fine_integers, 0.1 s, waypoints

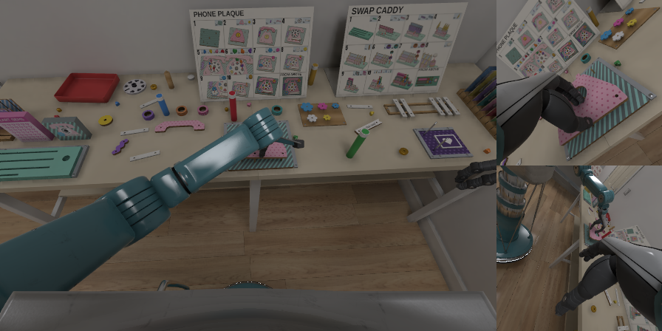R 320 -490 990, 0 0 -100, 34 94 0, 96, tips 15 -12 123, 21 106 124, 4 106 125. L 538 -39 849, -1 0 -100, -100 -4 1, 36, tips 14 -22 124, 20 -70 125, 5 -74 126. Base. Head 0 57. Camera 125 0 1389, 54 0 -84, 0 -100 0
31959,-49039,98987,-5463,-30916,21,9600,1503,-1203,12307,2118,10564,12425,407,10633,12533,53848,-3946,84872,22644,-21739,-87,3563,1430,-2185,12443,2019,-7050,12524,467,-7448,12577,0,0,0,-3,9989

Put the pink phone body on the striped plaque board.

32008,-49071,98940,-5637,-30887,54,9600,1500,-1198,12309,2123,10560,12426,403,10630,12534,53864,-3973,84465,22875,-21396,205,2193,1676,-4178,11931,2019,-5935,12229,428,-6727,12349,1,-2,0,-9,9929
